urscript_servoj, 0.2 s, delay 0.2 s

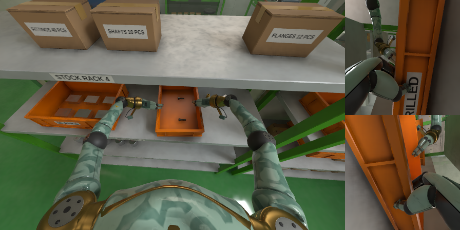R joints 74 26 101 42 -54 -47 -109, 579 -113 447, 56 12 -82, -3 99 13, 0, tips 12 34 104, 17 43 105, 3 45 105. L joints 60 30 127 47 124 61 55, 544 108 456, 57 -40 -72, 25 92 -31, 0, tips 15 -36 102, 16 -47 104, 5 -47 102. Torso joints 795. Camera 135 5 974, 57 4 -82, 6 -100 0
servoj([1.2861, 0.4560, 1.7613, 0.7413, -0.9342, -0.8182, -1.9064]) # right
rq_move(255) # right
set_thumb([0.012, 0.034, 0.104]) # right
set_index([0.017, 0.043, 0.105]) # right
set_middle([0.003, 0.045, 0.105]) # right
servoj([1.0483, 0.5158, 2.2130, 0.8129, 2.1614, 1.0716, 0.9647]) # left
rq_move(255) # left
set_thumb([0.015, -0.036, 0.102]) # left
set_index([0.016, -0.047, 0.104]) # left
set_middle([0.005, -0.047, 0.102]) # left
set_torso([0.795])

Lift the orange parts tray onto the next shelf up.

servoj([1.2651, 0.4259, 1.7694, 0.6842, -0.9190, -0.8177, -1.9472]) # right
set_thumb([0.017, 0.056, 0.094]) # right
set_index([0.016, 0.029, 0.098]) # right
set_middle([0.004, 0.038, 0.101]) # right
servoj([1.0418, 0.4824, 2.2199, 0.7417, 2.1719, 1.0886, 0.9084]) # left
set_thumb([0.015, -0.053, 0.094]) # left
set_index([0.016, -0.038, 0.101]) # left
set_middle([0.005, -0.041, 0.099]) # left
